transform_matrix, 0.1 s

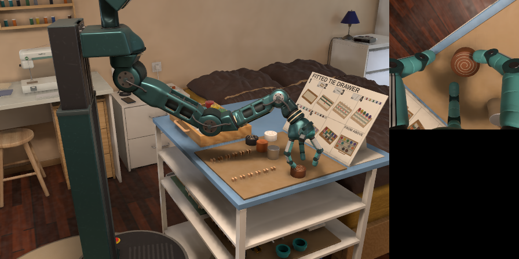R 676 -221 72, 12 -13 -98, -65 74 -18, 66, tips 0 -41 152, 36 21 152, -36 21 153. Base. Camera 134 -1371 724, 12 91 -39, 99 -14 -3
matrix: -0.752 -0.647 0.122 0.676 -0.659 0.741 -0.130 -0.221 -0.006 -0.178 -0.984 0.072; gripper: 0.066; thumb: 0.000 -0.041 0.152; index: 0.036 0.021 0.152; middle: -0.036 0.021 0.153
base: 0.000 0.000 0.000

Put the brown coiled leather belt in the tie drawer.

matrix: -0.752 -0.649 0.113 0.676 -0.659 0.741 -0.131 -0.221 0.001 -0.173 -0.985 0.068; gripper: 0.069; thumb: 0.000 -0.044 0.152; index: 0.039 0.022 0.152; middle: -0.038 0.022 0.153
